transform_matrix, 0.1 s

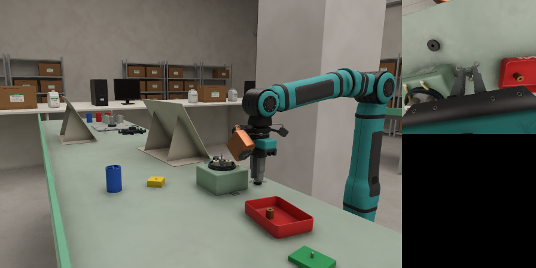R 586 49 967, 0 0 -100, -12 99 0, 18. Camera 1079 773 1248, -38 -91 -17, -92 39 0
matrix: -0.992 -0.124 0.005 0.586 -0.124 0.992 0.000 0.049 -0.005 0.000 -1.000 0.967; gripper: 0.018

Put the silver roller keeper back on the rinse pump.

matrix: -0.992 -0.124 0.005 0.603 -0.124 0.992 -0.001 0.018 -0.004 -0.001 -1.000 1.021; gripper: 0.000
